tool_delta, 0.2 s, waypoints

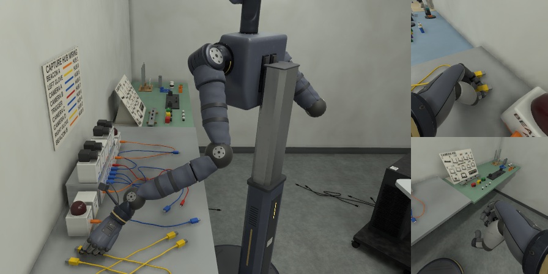R 247 535 1745, -46 85 -25, -48 0 88, 17, tips 17 24 106, 17 69 108, 6 43 74, -10 40 66, -21 39 60. L -350 762 818, -61 78 12, 18 -1 98, 0, tips 16 -35 124, 16 -59 126, 5 -40 64, -9 -38 59, -20 -38 54. Base. Camera 776, 2 40 92, 100 -5 0

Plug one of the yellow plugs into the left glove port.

R501500500500500500501t500500500i499500500m500500499r500500500l500500499 L501499497500500500499t505460478i507540476m500500500r500500500l501500501 B500500500
